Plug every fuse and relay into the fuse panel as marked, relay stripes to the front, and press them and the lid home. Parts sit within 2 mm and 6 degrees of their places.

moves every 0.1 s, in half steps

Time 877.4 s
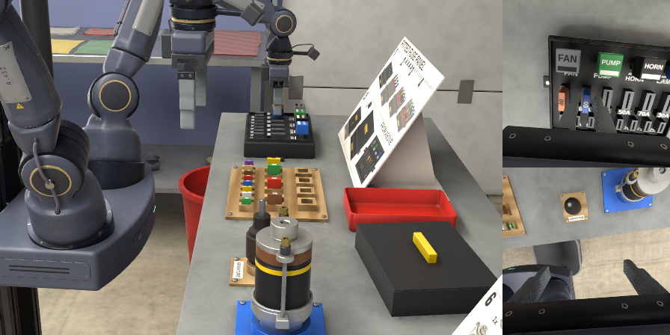C521 R481578507500600500493500400110e404532514 L520632693500600500498500400022e452538677

hold
L498490499
L498470499
L497462481
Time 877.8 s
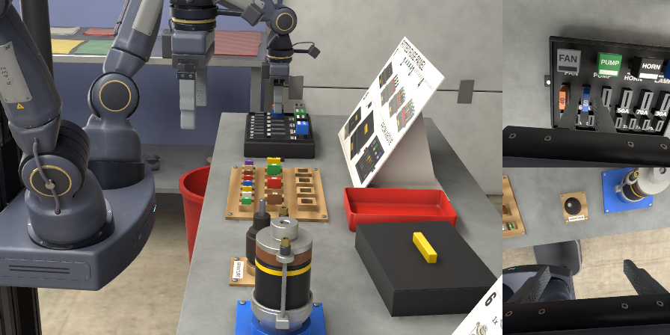C521 R481578507500600500493500400110e404532514 L520630693500600500498500400022e451537677

L495468450
L492482421
L492488404
L491494397
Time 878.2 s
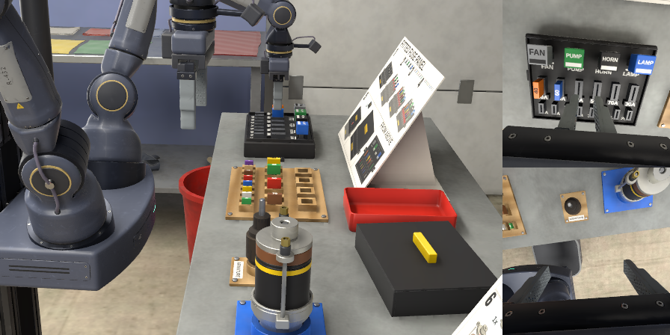C521 R481578507500600500493500400110e404532514 L519625679500600500498500400022e448535674

L490498392
L490500392
L492500393
L491498390
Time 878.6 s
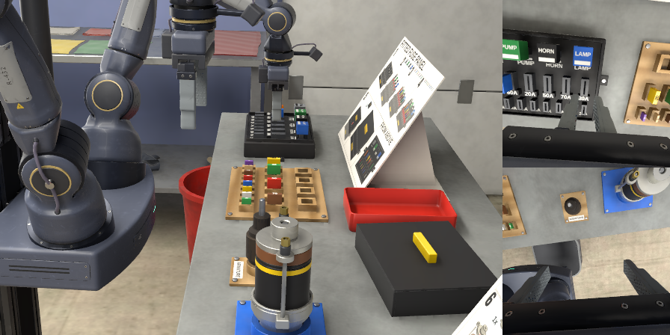C521 R481578507500600500493500400110e404532514 L518625658500600501498501400022e448534670

L491500395
L489506396e527504483
L490514398
L491526412
